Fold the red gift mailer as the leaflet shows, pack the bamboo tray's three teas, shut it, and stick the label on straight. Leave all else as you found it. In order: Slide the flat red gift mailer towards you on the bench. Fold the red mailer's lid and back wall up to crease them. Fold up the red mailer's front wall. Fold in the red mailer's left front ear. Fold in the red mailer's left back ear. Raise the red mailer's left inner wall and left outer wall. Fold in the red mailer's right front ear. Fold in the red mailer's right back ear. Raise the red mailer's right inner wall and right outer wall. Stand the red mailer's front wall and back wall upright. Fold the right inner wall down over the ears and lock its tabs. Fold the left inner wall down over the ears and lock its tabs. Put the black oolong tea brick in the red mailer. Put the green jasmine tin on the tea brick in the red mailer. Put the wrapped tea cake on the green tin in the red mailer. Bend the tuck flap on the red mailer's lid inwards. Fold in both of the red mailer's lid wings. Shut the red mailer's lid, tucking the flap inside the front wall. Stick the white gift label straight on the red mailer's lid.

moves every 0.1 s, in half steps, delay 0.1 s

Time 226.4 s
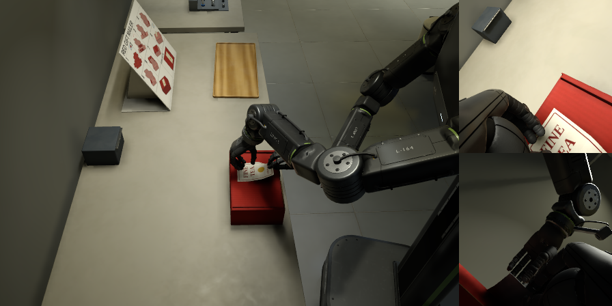C546 R531722445412547501453412495000t512535605i517544605m504543606r490539601l477540592e622691502 L512717446530595492592469476016t513475604i518446605m503446605r489445602l477444592e556653378

hold
Ri500492497m500496497
L502504500
L502526498
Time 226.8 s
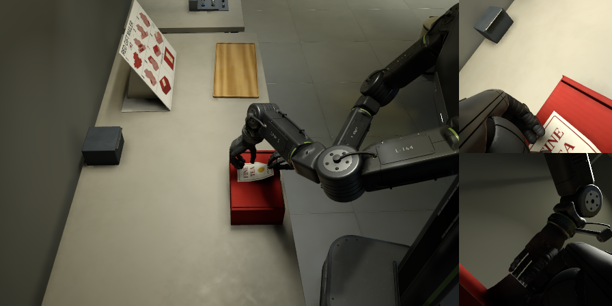C546 R531722445412547501453412495000t512535605i517544605m504543606r490539601l477540592e622691502 L512717447530595493592469477016t513475604i518446605m503446605r489445602l477444592e556653379

L502550498
R502506500 L502554498
R504512500 L502546498
R504518500 L502532498
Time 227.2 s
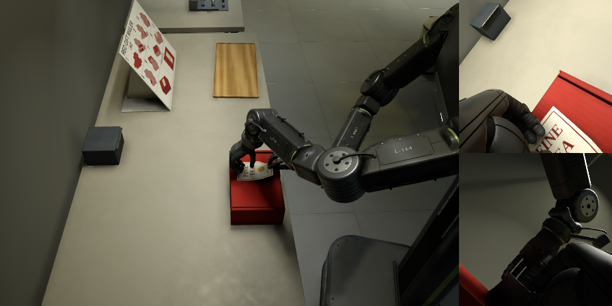C546 R531722445412547501453412495000t512535604i517544605m503543605r490539601l477540592e622691502 L512723447530595493592469477016t513475604i518446605m503446605r489445602l477444592e557656380

R504520500t500509497i500494498m500497499 L504524498e500504512
R504512500t500503499i500498499m500499500 L504518498e500502510
R502504500t500499500i500501500m500501500l500501500 Li500498501
R500498500t500499500m500501500r500501500l500502500 Lm500499501
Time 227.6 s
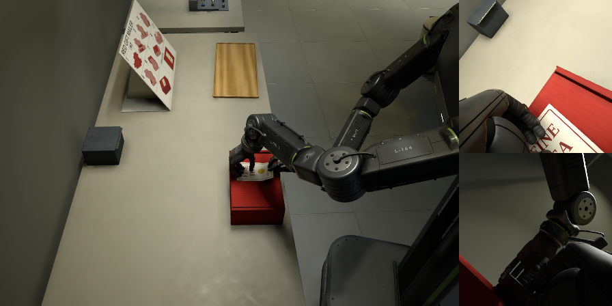C546 R531724445412547501453412495000t512535605i517544606m503544606r490541602l477540592e622691501 L512726447529595493592470477014t513475604i518449604m503447604r489445602l477444592e558657381

R500494500t500501500r500499500l500501500 Li500496502m500498502
R500492500t500500499r500501500l500501500 Li500495502
R502492500t500496500i500504500m500504500r500503500l500504500 Li500494502m500496502
R506494500t500490500i500509500m500509500r500514501l500513500 Li500493502m500496502
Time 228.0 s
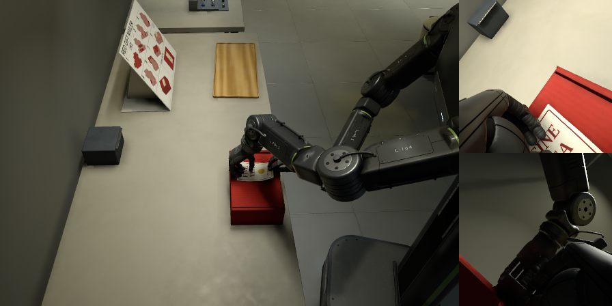C546 R531724445412547501453412495000t512534605i517545606m503545606r490541602l477541592e622691501 L511726447529595493593470477013t513475604i518450604m503449604r489446602l477444592e558657381

R512496500t500489500i500508500r500512500l500513500 Li500492503m500495503
R518498500t500491499l500508500 Li500491503
R522498499i501501500l500504500 Li500489503m500493503
R522498499t499497499 Li501487503r500499500
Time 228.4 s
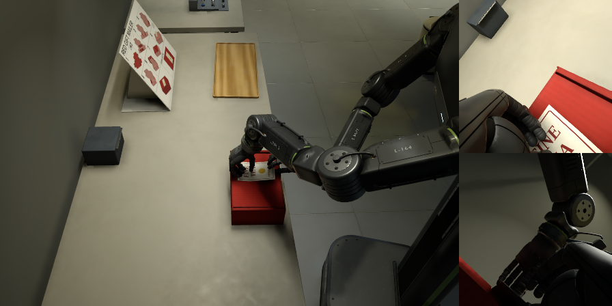C546 R532724445412547501453412495016t513524605i517553606m503553606r490552602l477553592e622691501 L512726447529595493592470477011t513475604i517452604m504450604r489446602l477444592e558657381

R524498499 Li501485503m499490504
R526498499t499500499 Li501484503m499489504
R528496499 Li501482503m499488504
R526496499t499501500 Li501481504m499487505r500498501
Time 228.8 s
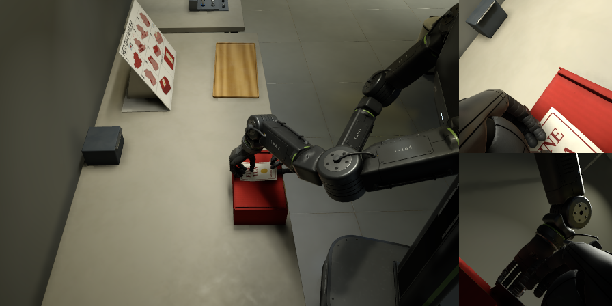C546 R534723445412547501453412495019t513522604i518553606m503554606r490554602l477556592e624692502 L512726447530595493592470477010t513475604i517453604m504451603r490447602l477444592e558657381

R524498499t499502501 Li501481504m499486505
R518500500 Li501481503m499487504
R514500500t500502501 Li501481503m499487504r500501500
R510500500t500502500 Li501480503
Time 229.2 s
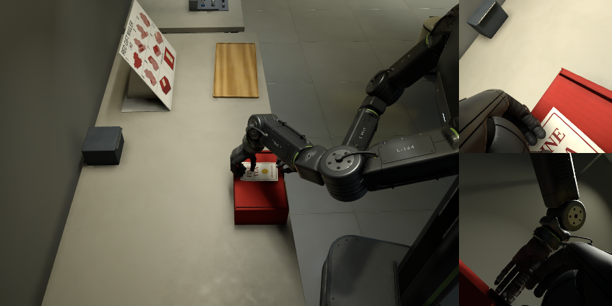C546 R539723445412547501453412495018t512523604i518553606m503554606r490554602l477556592e626692504 L512726447529595493592470477013t513475604i517450605m503448605r490445603l477444592e558657381

Re498496506 Lm499486504
Li501479503
Li501478503m500486504
Lm500486504
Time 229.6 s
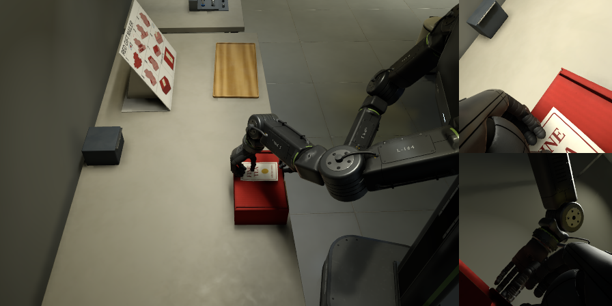C546 R540723445412547500453412495016t512525605i518553606m503554606r490554602l477556592e626692505 L512726447529595493592470476014t513475604i517449605m503448605r490446602l477444592e558657381

Li501477502m500485504
hold
Li501476502
R496502500
R494504500 Li501476502m499485504
R492504500
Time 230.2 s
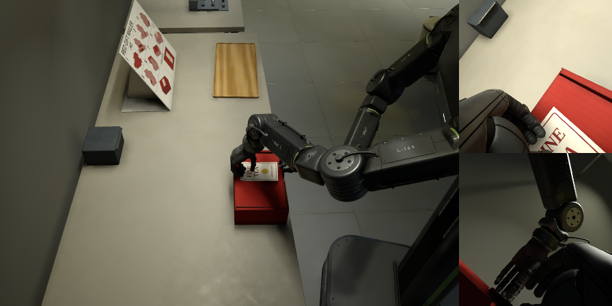C546 R540723445412547501453412495016t512525605i518553606m503554606r490554602l477556592e626692505 L512726447529595493592470477015t513475604i518448605m504447605r490446602l477444592e558657381

hold
Li501476502
Li502475502
hold
L498516498498498498500m499485504
R500500502 L498512498
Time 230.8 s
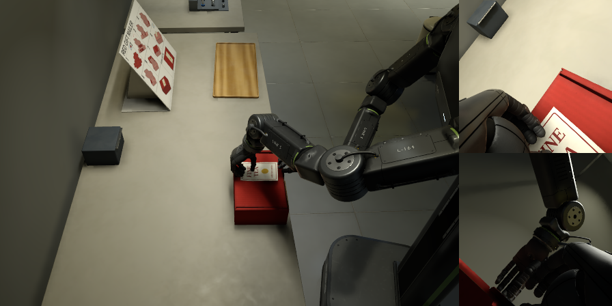C546 R540723445412547501453412495016t512525605i518553606m503554606r490554602l477556592e626692504 L513726447529595493592470477016t513475604i518447605m503446605r490446602l477444592e558657381

R510496502 L500498500498500498500i502475502
R520492501 L502488508i502475502
R528488499 L515490530
R536482503500498500500t500497500i500503500m500503500r500503500l500503500 L523498547i501482500m500493502
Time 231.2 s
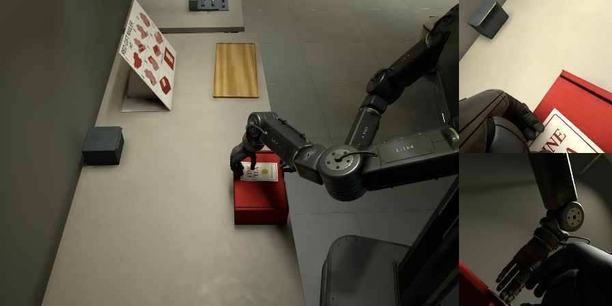C546 R541722446412547501453412495016t512525605i518553606m503554606r490554602l477556592e627692505 L512724447530595493592470477025t513475604i518438608m503438608r490446602l477444592e558656381

R557466520500496496500t500492500i500508500m500508500r500509500l500508500 L525512543i500493499m500498500
R571454546498492492500t500487500i500514500m500513500r500514500l500512500 L519522530i501499499m501502500
R570458580498490490500t500483500i500517500m500516500r500515500l500516500 L514524516i501504499m501505499
R557468609498490488500t500482500i500517500m500518500r500517500l501514499 L512520508i502506500m501506499
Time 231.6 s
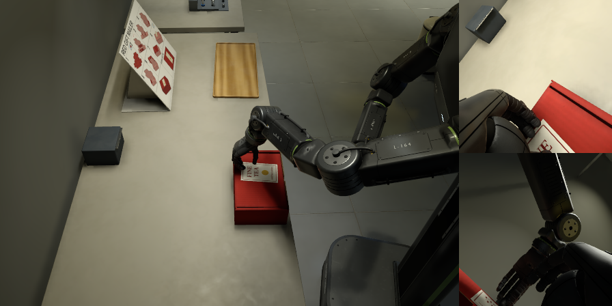C546 R548718448413549499451413495030t512518605i518561606m503561606r490562602l477563592e632691512 L514724452529595493593470477029t513475604i516431607m503436608r490446602l477444592e558656385

R543478629498490488500t500481500i500517500m500518500r500515500l501513497e549424621 L510508502500502496500i502508500m500506499
R538482635498490488500t500482499i500515499m500518500r500518500l501510496e547412617 L504494486i501505500m500503499
R538484635498490488500l500507497e549404609 L503492456i501504500m500503499
R540484635498490488500i500505498m500506499l499507497e553398597 L502496430i500506500
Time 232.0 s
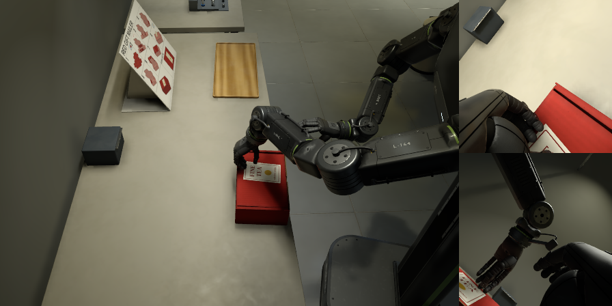C546 R557714466416555493446416493077t512495605i518584606m503584606r490583602l478580590e641680531 L515725454529595493593470477021t513475604i518439606m503443607r490446602l477444592e558657386

R540482635498490488500l499505497e554394587 L502506436i500506499m500502499
R537484625500490488500e550398571 L503514458i499507499
R526490591500494492500 L502516482
L502510494i499504499
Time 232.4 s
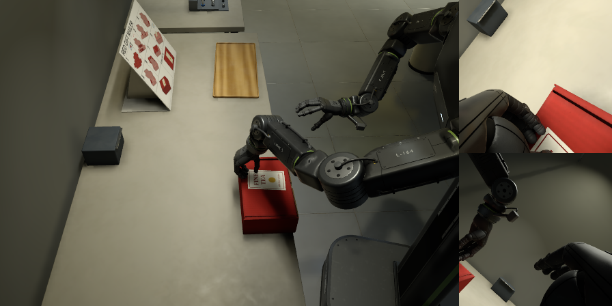C546 R563711489422561487440421490081t512489603i518586605m503590605r490590602l477585587e649664545 L515725445530595493592469476016t513475604i518447606m503446605r490446602l477444592e558657377

L506496496
L516486496
L546486493
L568490494i500501500
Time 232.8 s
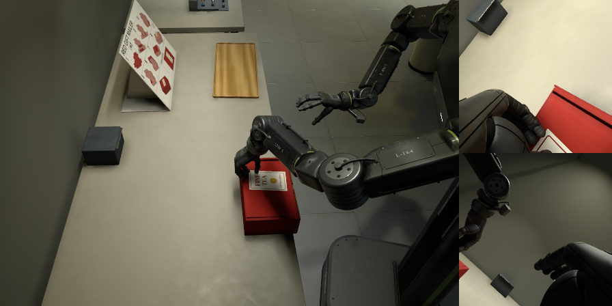C546 R564711494422562487439421490081t512489603i518586605m503590605r490590602l477585587e652659548 L516725444530595492592469477015t513475604i518447605m503446605r490446602l477444592e558657376

R504498498 L562506494i500501500e505508478
L540516497e504506492
L516518498
L506510500i500501499
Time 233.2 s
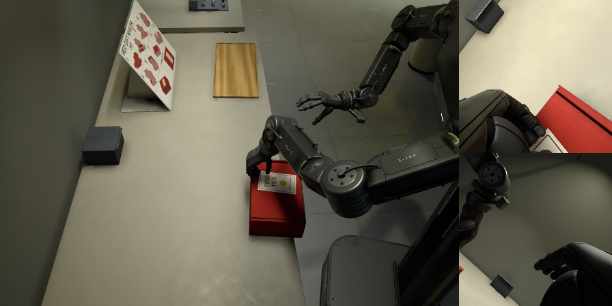C546 R565711493422561487439421490081t512489603i518586605m503590605r490590602l477585587e652659548 L524726444530595493592470477015t513475604i518448605m503447605r490446602l477444592e559658372

L504496500
L504486510m500498501
L505484540i500498500
L506490566i500499500
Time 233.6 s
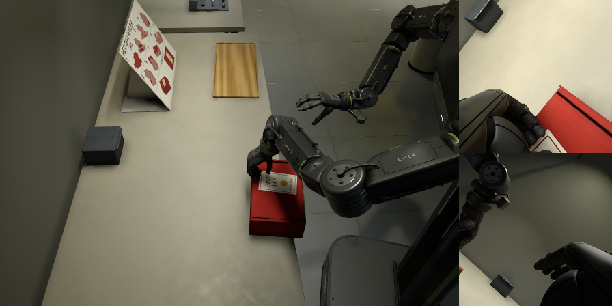C546 R564711493422562487439421490081t512489603i518586605m503590605r490590602l477585587e652659548 L525726444530595492592469477015t513475604i518447605m503447605r490446602l477444592e559658372

L506504560
L505516538i500501500
L502516512
L502508500
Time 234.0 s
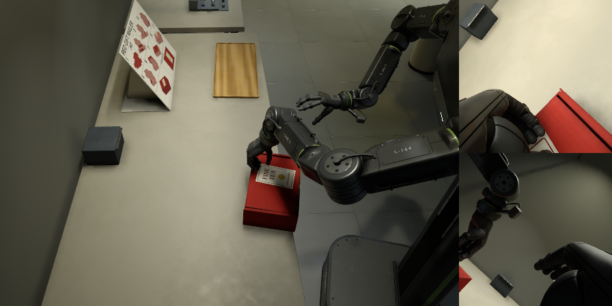C546 R564711494422561487439421490081t512489603i518586605m503590605r490590602l477585587e652659548 L525726453530595492592469477015t513475604i518448604m503447605r490446602l477444592e559659380

L506496496i500498501
L516486496
L544484495i500497501e494490482
L566492494i500499501e491484478
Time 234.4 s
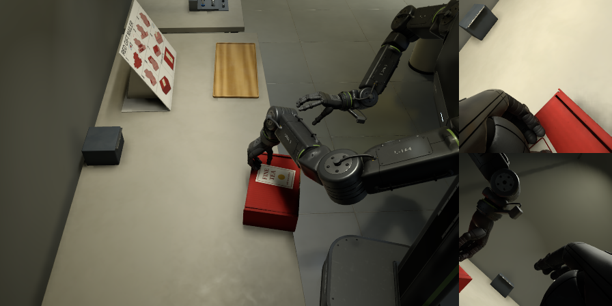C546 R564711494422562487439421490081t512489603i518586605m503590605r490590602l477585587e652659548 L526725453530595492592469477016t513475604i518447605m503446605r490446602l477444592e559659381

L562508494e496490486
L540520495i500501500
L518520496
L506510496
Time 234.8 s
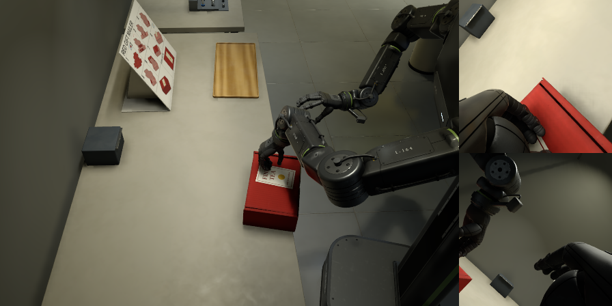C546 R565711493422561487439421490081t512489603i518586605m503590605r490590602l477585587e652659548 L534726453529595493592470477016t513475604i517447606m503446605r490446602l477444592e558657378

L504494494
L504484484i500498500e490480486
L501484454e487470462
L498490432e490472442
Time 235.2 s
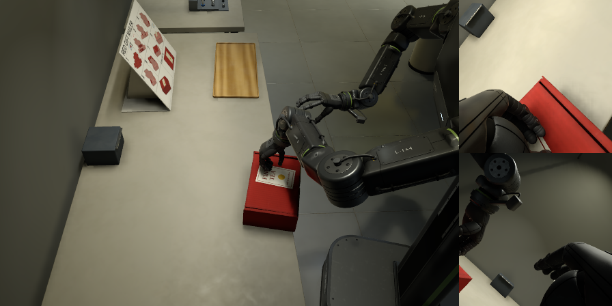C546 R564711494422562487439421490081t512489603i518586605m503590605r490590602l477585587e652659548 L535725452530595493592469477016t513475604i518447605m503446605r490446602l477444592e558657377

L498508436e499488448
L499520460e503500472
L500520482
L502504492500500502500t500504500i500497500m500496500r500496500l500497500
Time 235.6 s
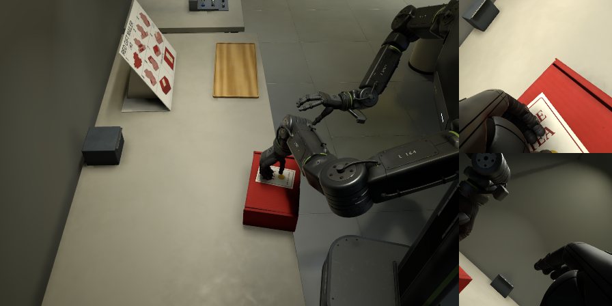C546 R564711493422561487439421490081t512489603i518586605m503590605r490590602l477585587e652659548 L534726444530595493592469477016t513475604i517446605m503446605r490446602l477444592e557654370

L509472478500502506500t500510500i500488501m500489500r500490500l500491500
L517444456502502514500t500514500i500480500m500482500r500487500l500488500
L526430423507504524500t500517500i500477499m500480499r500485500l500486500
L537434395511506534500t500518500i500482500m500483500r500485500l500486498
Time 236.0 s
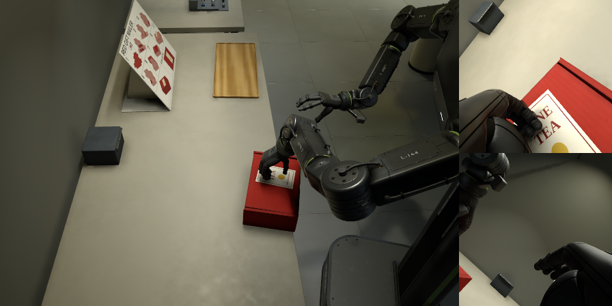C546 R564711494422562487439421490081t512489603i518586605m503590605r490590602l477585587e652659548 L535723441527596493593472476034t513483604i518436605m504437605r490437603l477436592e557652366

L547440379513508540500t500518500i500485500m500484500r500483499l500486496
L551446371513510544500t500517499i500489500m500486501r500485500l500488494e560472346
L552448369513508546500m500491500e578472346
L552450367515508546500r500493500l499494497e596466349
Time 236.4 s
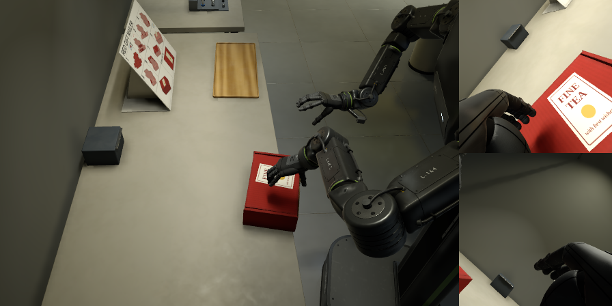C546 R564711493422561487439421490081t512489603i518586605m503590605r490590602l477585587e652659548 L541712422504600499595496470081t513508604i518412605m503413606r489415603l477417589e562648344

L552450367515508546500i500499500l499495497
L551452377513508542500l499496498
L538466413509506530500
L523480451
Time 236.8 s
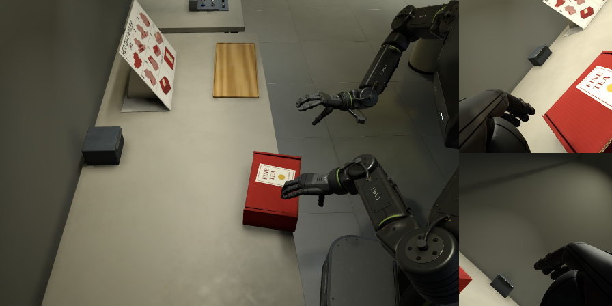C546 R564711493422561487439421490081t512489603i518586605m503590605r490590602l477585587e652659548 L548705402480598507592521467081t513511603i518411604m503411605r489410602l477413586e579643321

hold
hold
hold
hold
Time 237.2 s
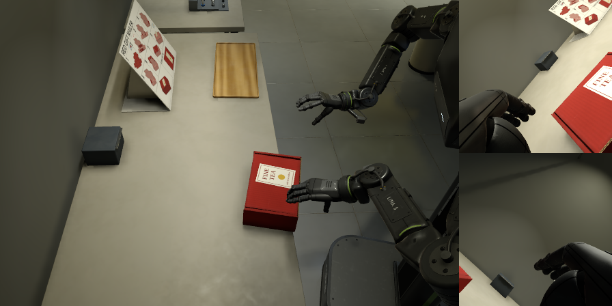C546 R564711493422562487439421490081t512489603i518586605m503590605r490590602l477585587e652659548 L549703398476597509591526467081t513511603i518411604m503411605r489410602l476412586e585640315

hold
hold
R504498500
R506496498
hold
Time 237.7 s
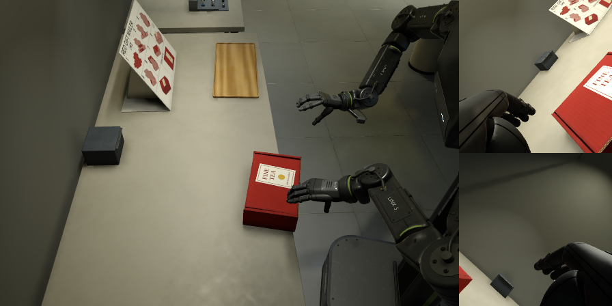C546 R564711493422562487439421490081t512489603i518586605m503590605r490590602l477585587e652659548 L549703398476597509591526467081t513511603i518411604m503411605r489410602l476412586e586640315

hold
R504498500
hold
hold
R515522462500500496500t500502501i500499500m500497500r500497500l499497502
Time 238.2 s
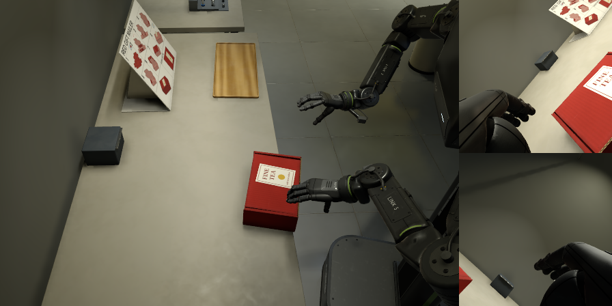C546 R565711493422562487439421490081t512489603i518586605m503590605r490590602l477585587e652659548 L549703398476597509591526467081t513511603i518411604m503411605r489410602l476412586e586640315

R528544423500502494500t500508501i500494500m500491500r500492500l500492504 L498500504500500498500t500493501i500502501m500503500r500503500l500502501
R537562389502502490500t500511501i500491499m500488500r500488500l500489504 L481508533496498488500t500487501i500508501m500509500r500508500l500506503
R541568377502504490500t500512501i500493499m500488500r500489500l500489503 L462518563493494476500t500484501i500512501m500512500r500511500l501508504
R541568375502504488500i500492499m500488500r500489500l500489501e484590430 L446526589489492466500t500487500i500512500m500512500r500511500
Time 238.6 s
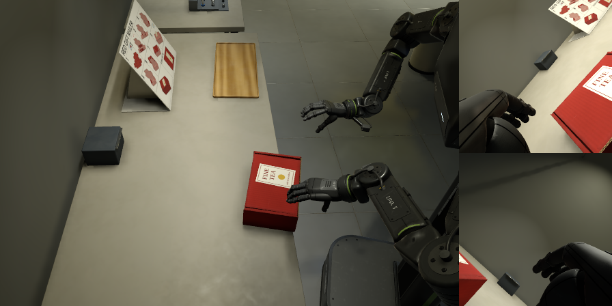C546 R568716484424563487437423490072t512495604i518578606m503582605r490582602l477578591e651665545 L548704399477597508591524467077t513504604i518414605m503414605r489414603l476415587e584641316

R541566375502504488500i500489500m500488500r500488500l500488500e484588422 L439528604489490462500t500487500i500511500m500512500r500511500l500506503e393518617
R535566375502502488500t500503498i500488500m500488500r500488500l500491500e484584414 L437528610489490460500t500487500i500511500m500512500r500511500l500508502
R525566375502502490500t500507499i500488500m500488500r500488500l500496500e481580406 L439526610489490460500t500486500i500512500m500512500r500511500l500510502
R507566376502502490500t500510500i500495500m500495500r500495500l500498500 L439526610489490460500t500488500i500512500m500512500r500512500l500511501
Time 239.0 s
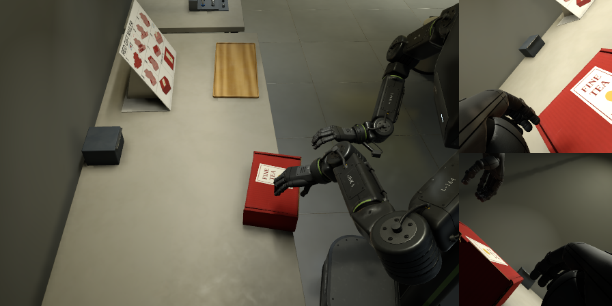C546 R574727465427568490432427491049t512504605i518566605m503567605r490567602l477563592e648679533 L539709413496600502595504470045t513487604i518430606m503430605r489428603l477424591e568644332

R487562378502502490500t500512500i500496500m500496500r500496500 L439526608489490460500i500512500m500512500r500512500l500512500
R455552387502502490500t500503500i500498500 L437528608489490460500t500497499i500503499m500501499r500508500l500511500
R429538404t501516497i500489498m500493499 L441528604489490462500t501482494i500510497m500505498r500506499l500510500
R416520434t500503500i500499500m500499500 L458520577493494472500t499500500i500502500m500501500l500501500
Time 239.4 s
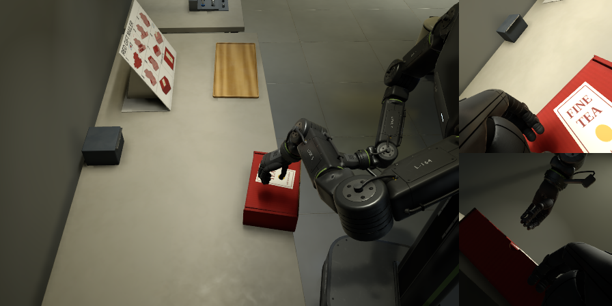C546 R573738446431572492429430491031t512516605i518559605m503560605r490560602l477561592e644691516 L530713430518598496595481476020t513476604i518443605m503443605r489442603l477439592e557646354

R417506462t501511498i500496499m500498499e443508454 Lt501489496i500509498m500506499r500502500l500503500
R422496484t500498501i500505501m500502500e445498471 Lt503479489i499514495m500509497
R424492492t500498501e447494479 Lt500506502i500498501m500499501
R424492496m500502501e451494481 Lt500499501i500501501m500500501
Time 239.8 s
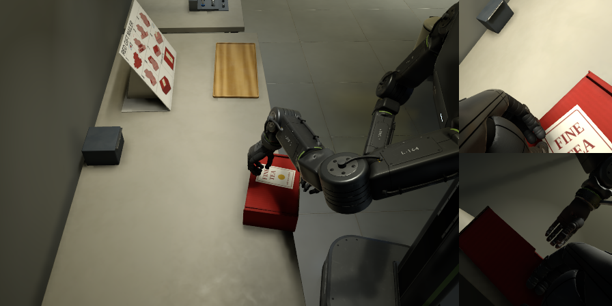C546 R560740437432573492428432491019t513524603i518555605m503557604r490559602l477561592e636694506 L525716440531595493593469480000t514462600i517453603m503448603r489445602l477443592e555647367

R424492498e453494479 Lt499515505i501494502m500497502
R420490498e451492479
R422488498 Li500496501
R444490498 L502498500
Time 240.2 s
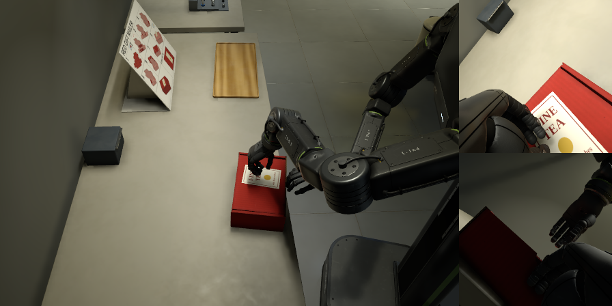C546 R547739437432573492428432491025t513521605i518558605m503558605r490559602l477561592e628693503 L525716440530595493593469479012t513471604i518448605m503447605r489446602l477444592e555647367

R468492499m500502500
hold
hold
hold
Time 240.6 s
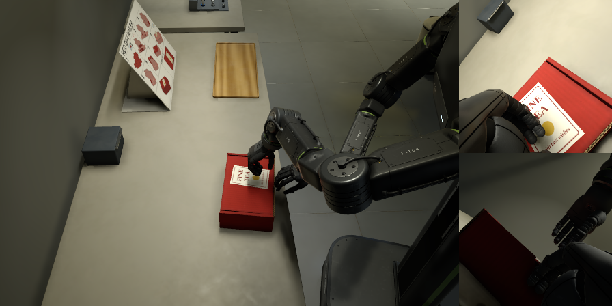C546 R540738436432573492427432491025t513520605i518559605m503558605r490559602l477561592e624692501 L525716440530595493593469480016t512475604i517447605m503447605r489446602l477444592e555647367

Rm500502501
hold
Rm501503501
R500498502
hold
Rm500502500
hold
Rm499501500
hold
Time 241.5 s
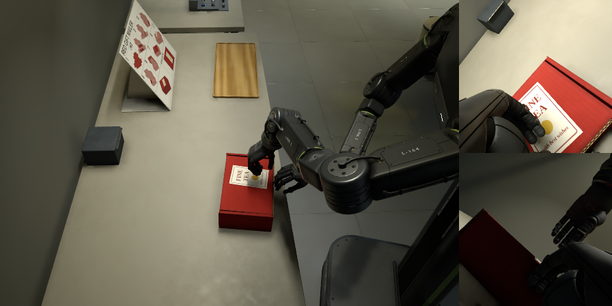C546 R540738437432573492428432491026t513520605i518559605m504559605r490559602l477561592e624692501 L525716440530595493593469480016t512475604i517447605m503447605r489446602l477444592e555647367

hold
L504520490
L504540482
L504554482
L504552488
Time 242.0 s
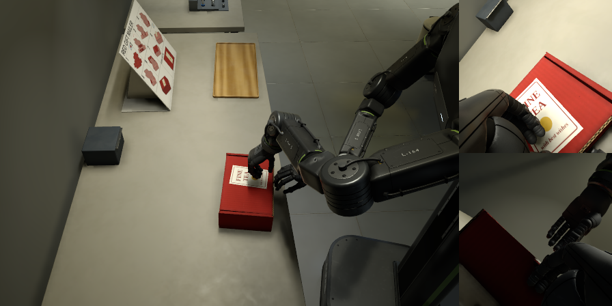C546 R540738437432573492428432491026t513520605i518559605m503559605r490559602l477561592e624692501 L525719438530595493593469480016t512475604i517447605m503447605r489446602l477444592e555648366

L502542494
R502500500m500500501 L502530500
L502518500
L502504500
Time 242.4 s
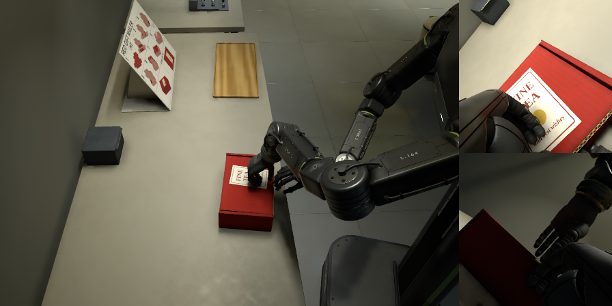C546 R540738437432573492428432491026t513520605i518559605m503559606r490559602l477561592e624692501 L525726437530595493593469480016t512475604i517447605m503447605r489446602l477444592e557652367

L504484500e494486500
Rm500500499 L504464506
L509462536i500499500
Rm500500499 L514476566
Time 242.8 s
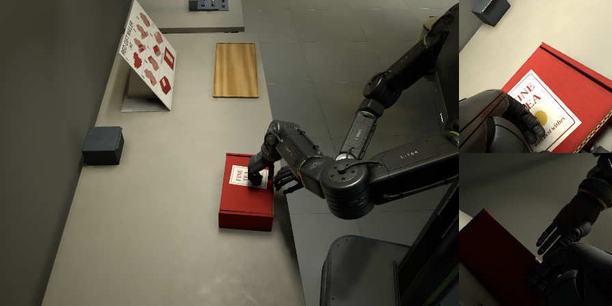C546 R540738437432573492428432491026t513520605i518559605m503559606r490559602l477561592e624692501 L525725437530595494593469479016t512475604i517447605m503447605r489446602l477444592e556651367

L514502564
L509522544
L504530518
L504528504
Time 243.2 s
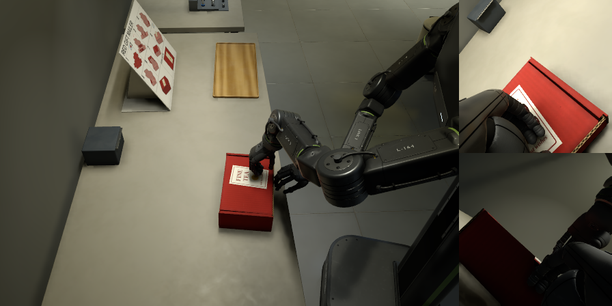C546 R540738437432573492427432491026t513520605i518559605m503559605r490559602l477561592e624692501 L526723446530595493593469480016t512475604i517446605m503447605r489446602l477444592e555651374

hold
L502504500
L504482500
L498464500
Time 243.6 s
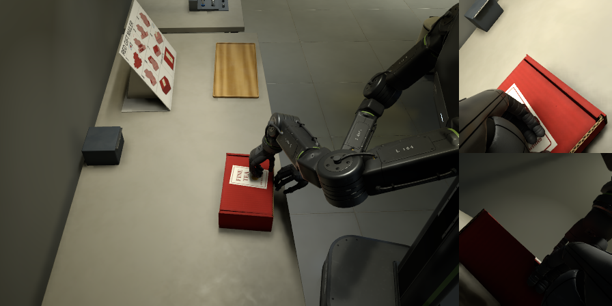C546 R540738437432573492428432491026t513520605i518559605m503559605r490559602l477561592e624692501 L526726447530595494593469480016t512475604i517447605m503447605r489446602l477444592e556653375

L466462507
L436476512e493482534
L438504512
L460522507
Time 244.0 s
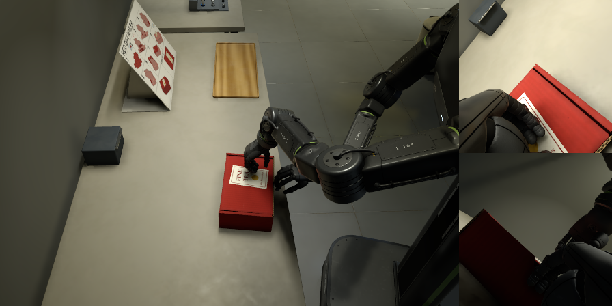C546 R540738437432573492428432491026t513520605i518559605m503559605r490559602l477561592e624692501 L521722448531595493593469480016t512475604i517446605m503447605r489446602l477444592e555651376

L484528502
L496526500
hold
L502506500
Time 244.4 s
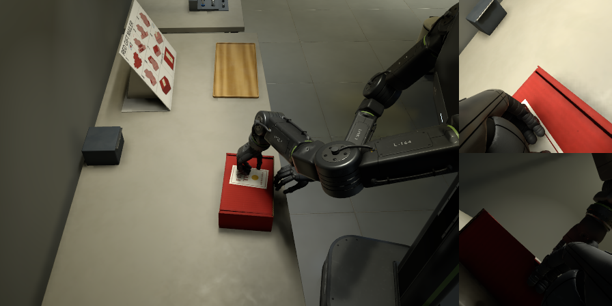C546 R540738437432573492428432491026t513520605i518559605m503559605r490559602l477561592e624692501 L517725448531595493593469480016t512475604i517446605m503447605r489446602l477444592e556652380

L504484498
L504466492
L497464462
L492476434
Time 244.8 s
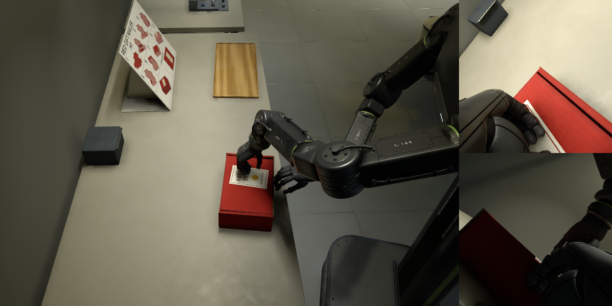C546 R540738437432573492427432491026t513520605i518559605m503559605r490559602l477561592e624692501 L517724448530595494593469480016t512475604i517447605m503447605r489446602l477444592e555652380

L490502436
L493522458
L498530482e504508498
L502526494
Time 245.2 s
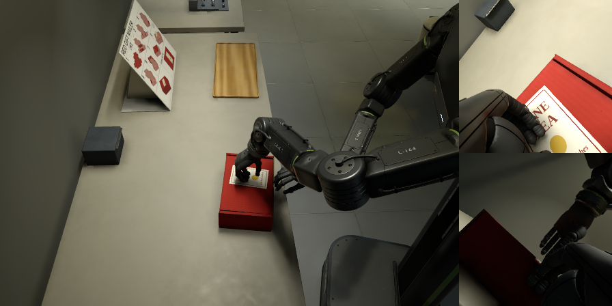C546 R540738436432573492428432491026t513520605i518559605m503559605r490559602l477561592e624692501 L516723440530595494593469479016t512475604i517446605m503447605r489446602l477444592e555651372

L502516500
R504498500 L504504500
R516496500 L504484500
R530492501 L506462496t500503500i500495501m500496500r500497500l500496500
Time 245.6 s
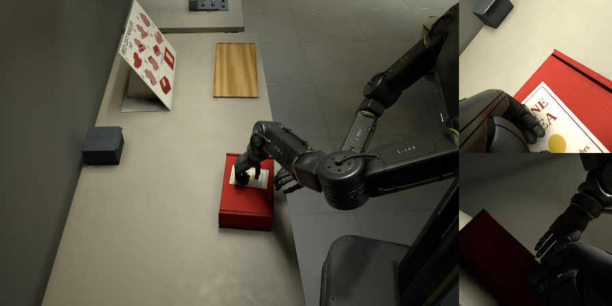C546 R540738437432573492428432491026t513520605i518559605m503559605r490559602l477561592e624692501 L515726439530595494593469479016t512475604i517447605m503447605r489446602l477444592e556651372

R542490501 L512434482500500506500t500509500i500489500m500490500r500491500l500491500
R550486505t500497500i500502500m500502500r500502500l500502500 L523418457502502512500t500514500i500485500m500486500r500487500l500488500
R565468518t500492500i500508500m500508500r500508500l500508500 L540422423505504522500t500517500i500484500m500483500r500488500l500486500
R577444536t500487500i500513500m500513500r500512500l500513500e546486569 L555438392509506530500t500518500i500483500m500483500r500482500l500486498
